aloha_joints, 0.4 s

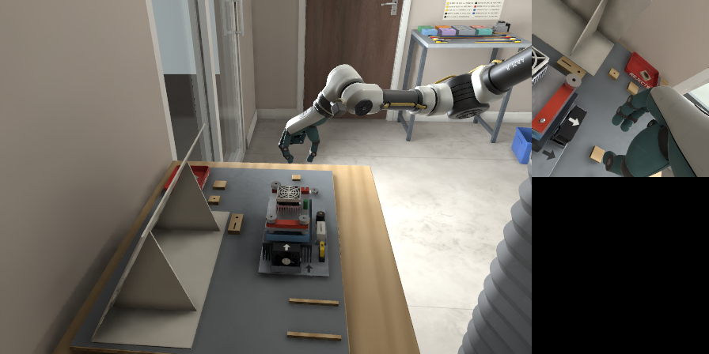R joints 3 48 101 31 -67 29, 460 -487 978, -1 0 -100, 95 -32 -1, 35, tips 15 22 124, 23 72 126, 6 71 126, -10 40 66, -22 39 59. Torso joints 453. Base. Camera 728 378 1466, -17 -84 -52, -98 21 -2
[0.044, 0.835, 1.764, 0.549, -1.173, 0.504, 0.36, 0.015, 0.022, 0.124, 0.023, 0.072, 0.126, 0.006, 0.071, 0.126, -0.010, 0.040, 0.066, -0.022, 0.039, 0.059, 0.453, 0.000, 0.000, 0.000]

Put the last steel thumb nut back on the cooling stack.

[-0.205, 0.928, 1.712, 0.578, -0.883, 0.565, 0.36, 0.015, 0.022, 0.124, 0.023, 0.072, 0.126, 0.006, 0.072, 0.125, -0.010, 0.040, 0.066, -0.021, 0.039, 0.059, 0.453, 0.000, 0.000, 0.001]
